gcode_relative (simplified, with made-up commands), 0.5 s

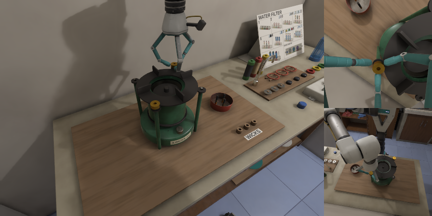R 638 -15 1001, 0 0 -100, -18 98 0, 30, tips 0 -22 167, 19 11 167, -19 11 167. Camera 182 271 1322, 65 -32 -69, -48 -88 -5

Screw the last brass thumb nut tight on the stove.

G91 G1 X0.0 Y0.2 Z0.5 A-0.2 B-0.1 C57.9 S32.1
M100 (index) 1.0 0.9 1.2
